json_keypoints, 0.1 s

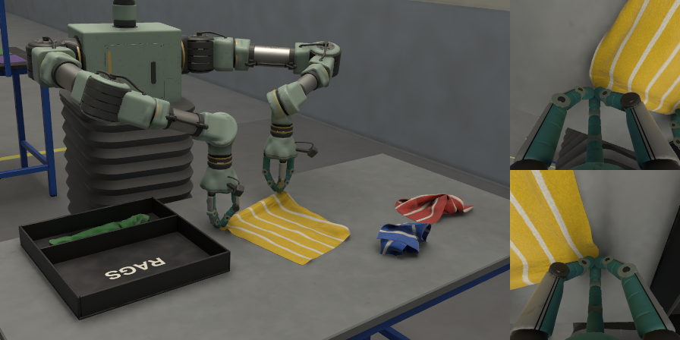R 436 98 16, 0 1 -100, -43 -90 -1, 1, tips 0 -9 147, 6 4 148, -8 5 148. L 375 309 54, 0 0 -100, 93 -36 0, 0, tips 0 7 146, 6 -6 147, -6 -4 147. Base. Camera 1667 -516 655, -81 47 -34, 49 87 4
{"right": {"points": [436.2, 97.3, 136.0, 440.8, 107.9, 16.1, 431.7, 88.9, 15.9], "thumb": [0.0, -9.0, 147.3], "index": [6.3, 3.5, 147.6], "middle": [-7.9, 5.2, 147.8]}, "left": {"points": [375.0, 308.5, 173.6, 384.1, 305.5, 53.6, 365.4, 312.6, 53.7], "thumb": [0.0, 7.0, 146.2], "index": [6.5, -5.6, 146.6], "middle": [-5.8, -4.3, 146.9]}, "base": [0.0, 0.0, 0.000]}

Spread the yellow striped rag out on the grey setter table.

{"right": {"points": [436.3, 96.6, 132.7, 440.7, 106.2, 12.7, 432.0, 88.2, 12.6], "thumb": [0.0, -8.0, 146.3], "index": [0.3, 0.5, 146.6], "middle": [-1.9, 1.2, 146.8]}, "left": {"points": [375.4, 308.6, 173.5, 399.6, 299.8, 53.4, 350.5, 318.5, 53.6], "thumb": [0.0, -18.3, 129.5], "index": [-23.9, 13.6, 119.9], "middle": [23.9, 14.0, 119.5]}}
